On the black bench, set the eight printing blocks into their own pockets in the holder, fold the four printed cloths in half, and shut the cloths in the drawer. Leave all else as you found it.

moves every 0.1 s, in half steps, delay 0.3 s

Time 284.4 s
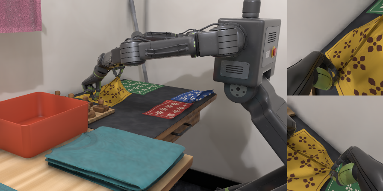C516 R467581650500600500408500540000t516538623i516553624m507545563r490543556l478542551e567534647 L441603609501600499580499439000t515460622i517447623m507455563r490457556l478458551e493535527

hold
L504506498t500496499i500503499
L504502498t500504501i499496501m500501503r500501502l501501502
L504498498t500514502i499485502m499501504r500501504l501501503
L504490498t500520502i498479502m499500507r500502509l501502507
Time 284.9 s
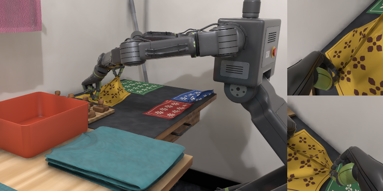C516 R467581650500600500408500540000t516538623i518553625m507545563r490543556l478542551e567533647 L441603609501600499580499439000t515460622i517447623m507455563r490457556l478458551e493535527

L504482498t499519502i498479502m500501505r500502507
L504476500t500510501i499487501m500500503l500501504
L506476503t500503500i500497500m500500502r500500502l500500502
L509480505500500502500i500501500m500500504
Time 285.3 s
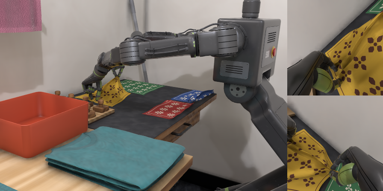C516 R467581650500600500408500540000t516538623i519553625m507545563r490543556l478542551e567533647 L441602609502600499580498439016t515475624i516431625m506456568r490459563l479460556e492535527

L511484507r500500501l500500501
L511488509
L511492511i500501500
hold
